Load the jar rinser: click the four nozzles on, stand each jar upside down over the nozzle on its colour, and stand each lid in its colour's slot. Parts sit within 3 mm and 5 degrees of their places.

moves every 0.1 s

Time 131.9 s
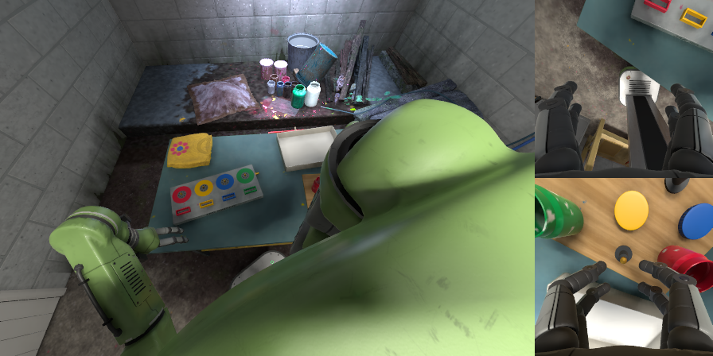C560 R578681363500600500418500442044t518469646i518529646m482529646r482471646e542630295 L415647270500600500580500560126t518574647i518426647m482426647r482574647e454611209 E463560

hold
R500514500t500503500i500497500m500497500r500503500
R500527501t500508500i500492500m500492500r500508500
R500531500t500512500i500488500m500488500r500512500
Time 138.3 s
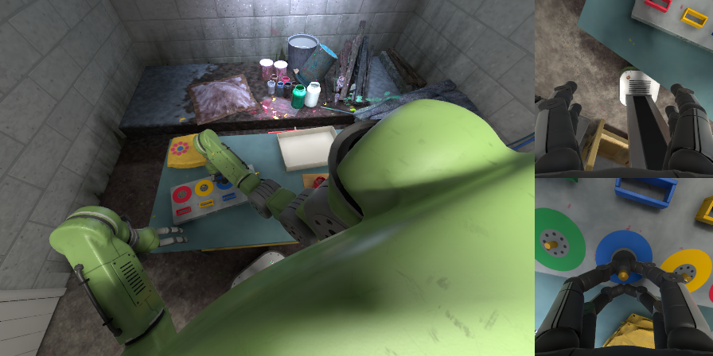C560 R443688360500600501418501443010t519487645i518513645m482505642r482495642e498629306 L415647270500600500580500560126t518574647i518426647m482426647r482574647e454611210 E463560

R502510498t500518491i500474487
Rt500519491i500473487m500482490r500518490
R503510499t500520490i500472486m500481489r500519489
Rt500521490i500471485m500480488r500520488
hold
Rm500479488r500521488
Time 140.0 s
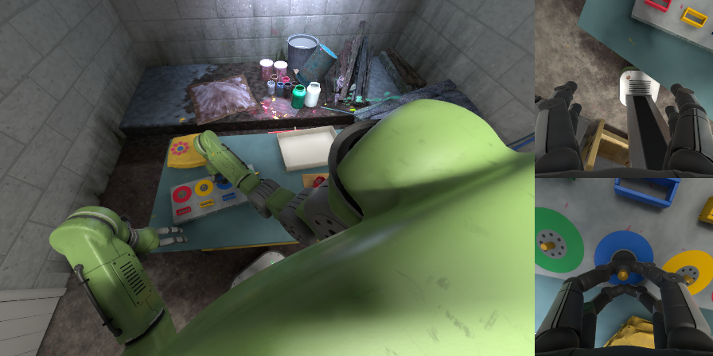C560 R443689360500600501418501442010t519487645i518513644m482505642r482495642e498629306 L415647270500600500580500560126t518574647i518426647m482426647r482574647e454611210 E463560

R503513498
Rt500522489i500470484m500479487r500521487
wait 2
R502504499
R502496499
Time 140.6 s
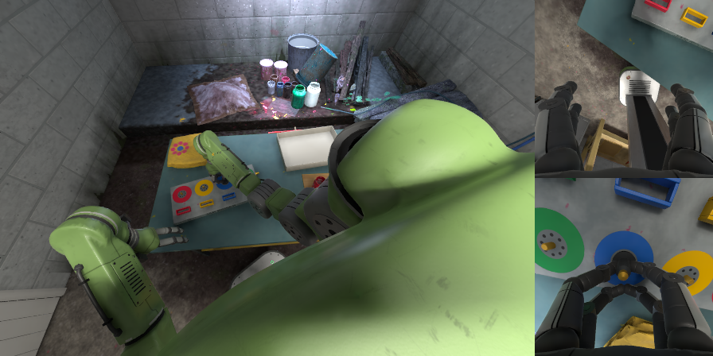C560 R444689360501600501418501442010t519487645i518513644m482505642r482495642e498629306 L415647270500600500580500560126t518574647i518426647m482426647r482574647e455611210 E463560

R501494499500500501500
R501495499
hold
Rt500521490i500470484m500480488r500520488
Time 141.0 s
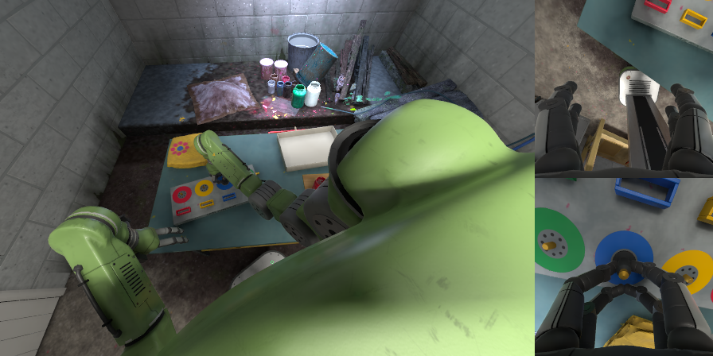C560 R444689359500600501418500442010t519487645i518514645m482505642r482495642e499629304 L416647270500600500580500560126t518574647i518426647m482426647r482574647e455611209 E463560

Rt500515493i500477489m500485492r500515492
Rt500505498i500491497m500495498r500505498
R501497499t500499500i500500499m500501500r500499500
R501498499i500501500
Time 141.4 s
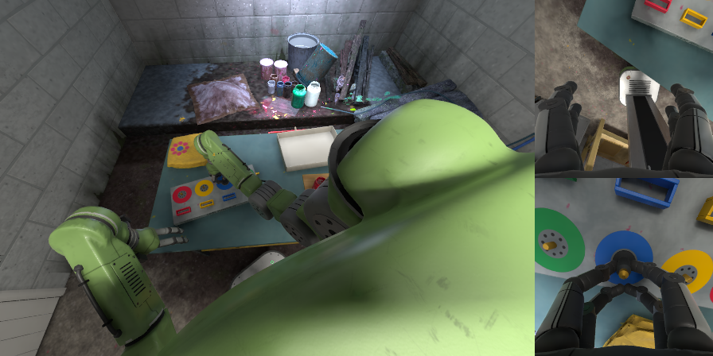C560 R444689359500600501418500442015t519485646i518516646m482507643r482493643e500629304 L416647270500600500580500560126t518574647i518426647m482426647r482574647e455611209 E463560

Rt500499499i500501499m500501499r500499499
Rt500498499i500501499m500502500r500498500
Rt500495499i500505499m500508501r500492501
Rt500488501i500513501m500516503r500484503
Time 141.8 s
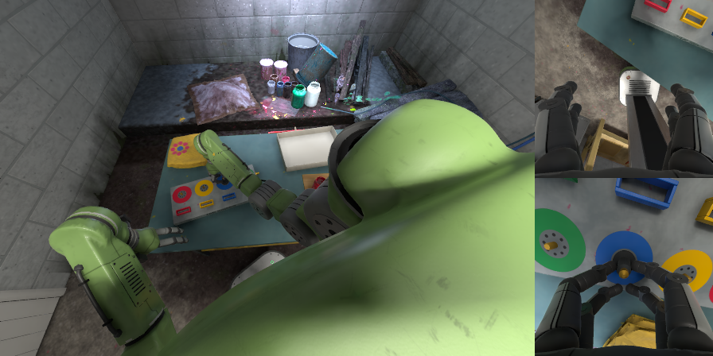C560 R444688359500600501418500442023t519481645i518520645m482512643r482488643e499629304 L415647270500600500580500560126t518574647i518426647m482426647r482574647e455611209 E463560

Rt500487501i500513501m500519503r500481503
R501496500t500491501i500509501m500515503r500485503
R501482499
R504468498m500504501r500496501
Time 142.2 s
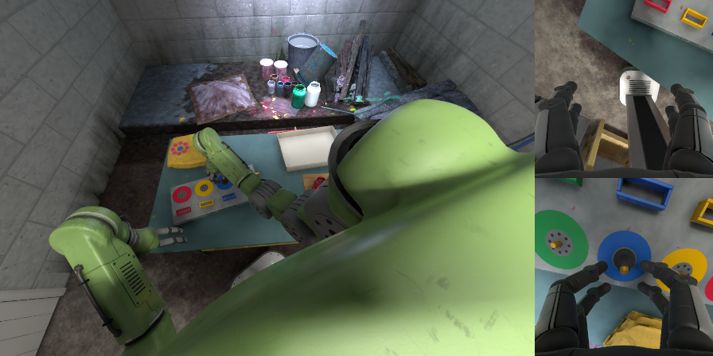C560 R444684359500600501418500442044t519470646i518530646m482529647r482471647e499629304 L415647270500600500580500560126t518574647i518426647m482426647r482574647e455611209 E463560

R518463492498500502500t500499500m500502500r500498500
R534466487495500504500
R546473489495499506500m500501500r500499500
R552479495495499506500
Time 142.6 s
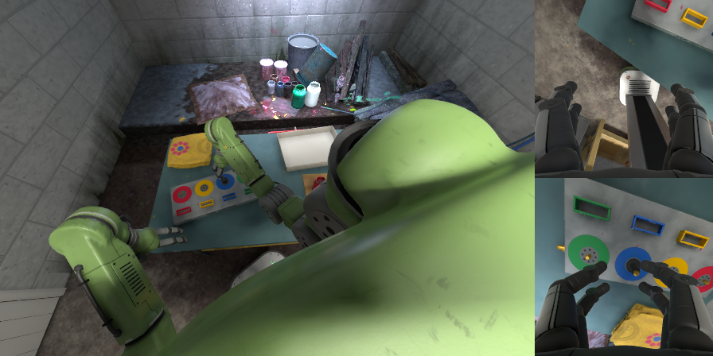C560 R458671355493600496419492442045t519469646i518531646m482530647r482470647e507629301 L416647270500600500580500560126t518574647i518426647m482426647r482574647e455611209 E463560

R555485500495499505500
R555488503495499505500
R555491505496500504500
R556493505496500504500
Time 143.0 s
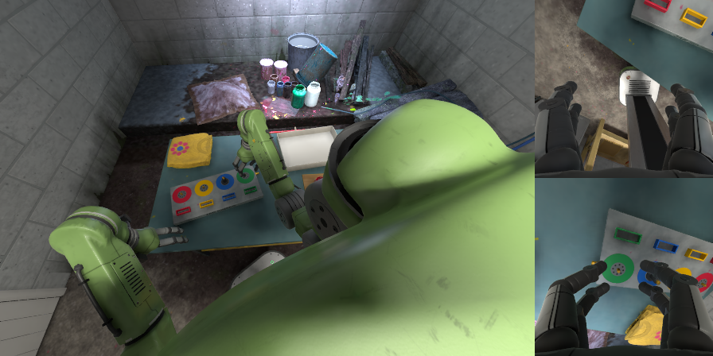C560 R479666357485598491420482442045t519469646i518531646m482530647r482470647e519629296 L415647270500600500580500560126t518574647i518426647m482426647r482574647e455611209 E463560

R556494505497499504500
R557494505497499505500
R557494504498500505500
R557496503498500504500
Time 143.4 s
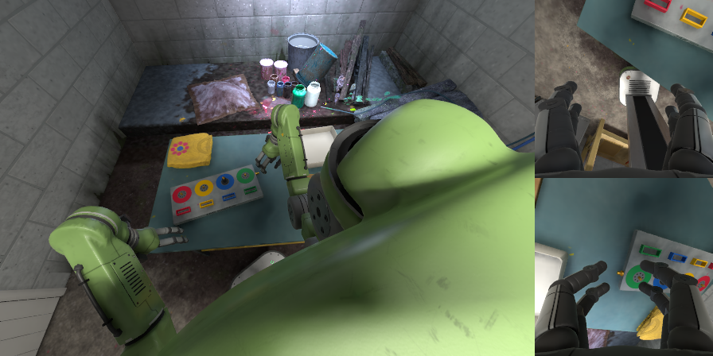C560 R502663359477597487422474442045t519469646i518531646m482530647r482470647e526625294 L415647270500600500580500560126t518574647i518426647m482426647r482574647e454611209 E463560

R557497501499500504500
R557497499499500504500
R556498495500500504500
R555499491502501503500
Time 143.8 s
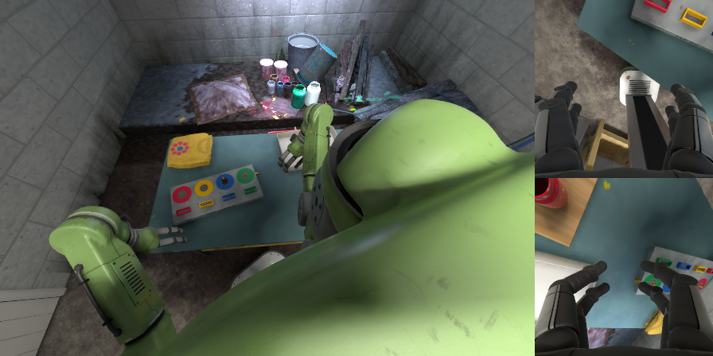C560 R525662358471595487424469443045t519469646i518531646m482530647r482470647e532619292 L415647270500600500580500560126t518574647i518426647m482426647r482574647e454611209 E463560

R554501485503501502500
R551502478505501501500
R543506467507501499500
R533510458509502496500
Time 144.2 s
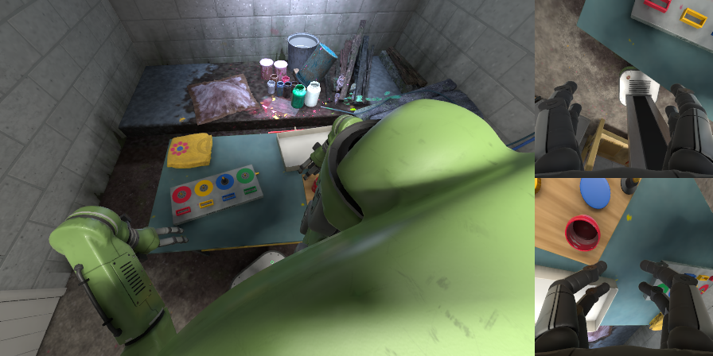C560 R544664348469595495424472442045t519469646i518531646m482530647r482470647e534619284 L415647270500600500580500560126t518574647i518426647m482426647r482574647e454611209 E463560

R521516452509502493500
R512521450509502491500
R504526450508502490500e464505441
R500528453507502489500e462504443 Le500499500
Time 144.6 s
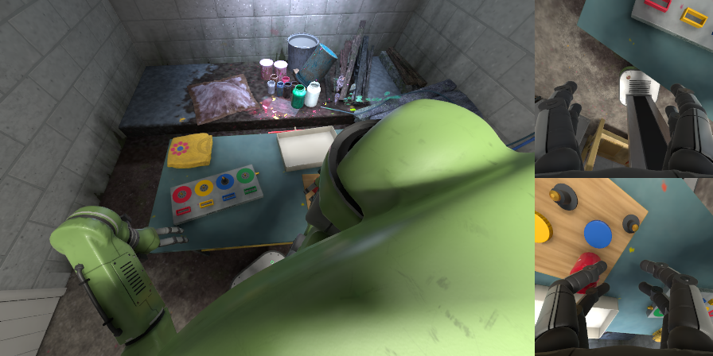C560 R549673329481598509420490442045t519469646i518531646m482530647r482470647e523625262 L415648270500600500580500560126t518574647i518426647m482426647r482574647e454612210 E463560

R498526462506502491500e467508454 Le500498500
R498521472505501493500e475511467 Le500498500
R500512486
hold
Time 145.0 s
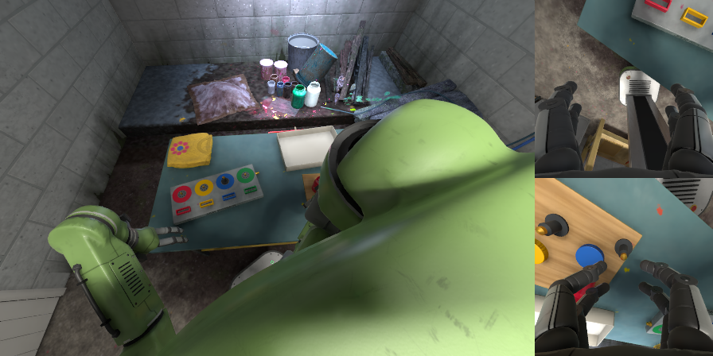C560 R549680320489598515418500442045t519469646i518531646m482530647r482470647e512627248 L415647270500600500580500560126t518574647i518426647m482426647r482574647e455610210 E463560

R501501500
R500500500
R500503500t500503500i500497500m500497500r500503500
R499516500500500499500t500508500i500492500m500491500r500509500e501509498 Le500499500
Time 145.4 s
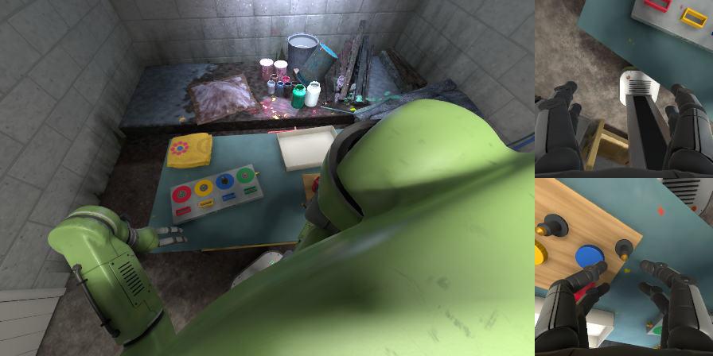C560 R549680320489598515418500442044t519470646i518530646m482530647r482470647e512627248 L415647270500600500580500560126t518574647i518426647m482426647r482574647e455610209 E463560

R499528500t500511500i500488500m500488500r500512500e501511497
R500531500t500511500i500488500m500488500r500512500e500509498
R500525499t500511500i500488500m500489500r500511500
R500514499t500503499i500495498m500494498r500506498
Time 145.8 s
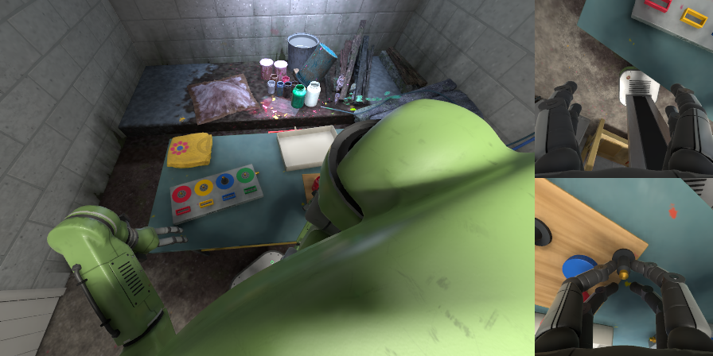C560 R549691320490598514418500442017t519484646i518517647m482516647r482484647e512630247 L415647270500600500580500560126t518574647i518426647m482426647r482574647e454610209 E463560

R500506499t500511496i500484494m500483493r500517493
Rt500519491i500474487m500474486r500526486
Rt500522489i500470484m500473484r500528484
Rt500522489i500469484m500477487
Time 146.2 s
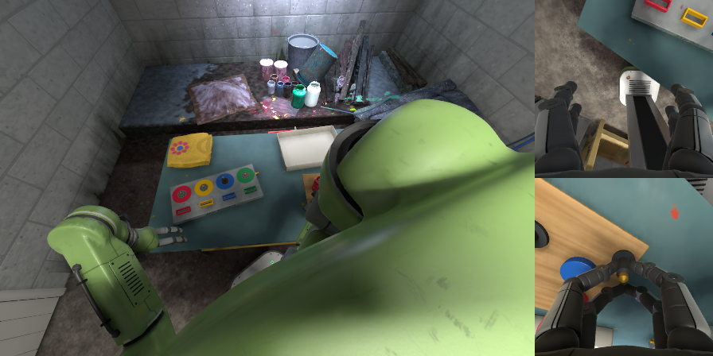C560 R549693320490598515418500442011t519487645i518513645m482505642r482495642e512631247 L415647270500600500580500560126t518574647i518426647m482426647r482574647e455610210 E463560

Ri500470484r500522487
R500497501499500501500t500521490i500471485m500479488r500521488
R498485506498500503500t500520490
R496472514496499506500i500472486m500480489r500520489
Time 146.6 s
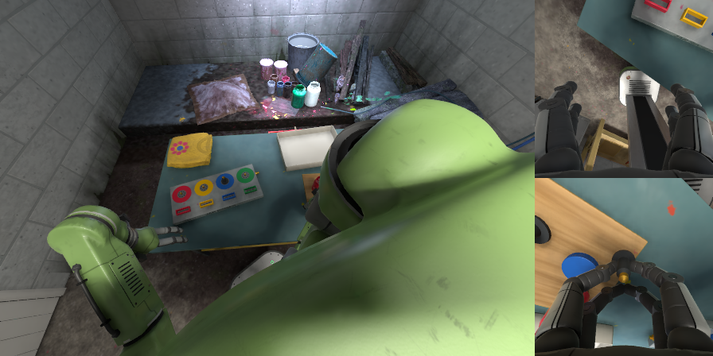C560 R548689321488598513418497442010t519487645i518513645m482505642r482495642e513631248 L415647270500600500580500560126t518574647i518426647m482426647r482574647e455610210 E463560

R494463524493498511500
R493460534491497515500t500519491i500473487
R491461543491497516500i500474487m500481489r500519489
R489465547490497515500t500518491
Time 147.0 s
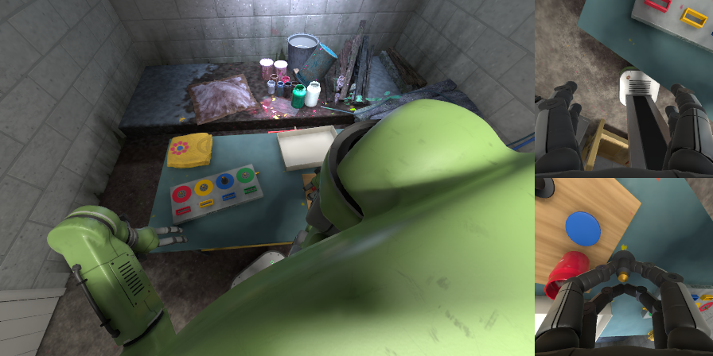C560 R544674335469595500423475441010t519487645i518513645m482505643r482495643e526629266 L415647270500600500580500560126t518574647i518426647m482426647r482574647e454610209 E463560

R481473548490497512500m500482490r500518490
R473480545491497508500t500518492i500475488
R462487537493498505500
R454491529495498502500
